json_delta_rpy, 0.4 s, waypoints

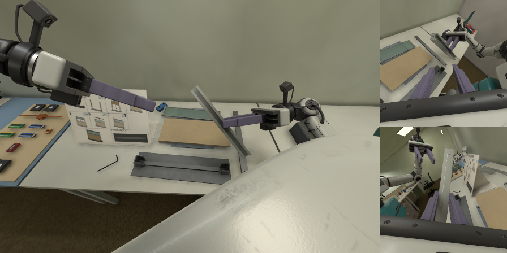R 331 -266 272, 37 92 -13, 69 -36 -63, 27. L 402 -54 379, -25 -79 -56, -84 -12 54, 50. Base. Head -28 50. Camera 138 -36 584, 57 -30 -77, -47 -88 0

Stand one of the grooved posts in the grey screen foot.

{"right": {"position": {"x": -17.2, "y": 46.1, "z": 26.0}, "rotation": {"roll": 7.8, "pitch": -6.7, "yaw": 9.6}, "grip": 0.00}, "left": {"position": {"x": -8.3, "y": -72.3, "z": 14.2}, "rotation": {"roll": -6.0, "pitch": 2.6, "yaw": -11.3}}, "base": {"forward": -0.4, "left": 0.0, "turn_left": 0.0}}
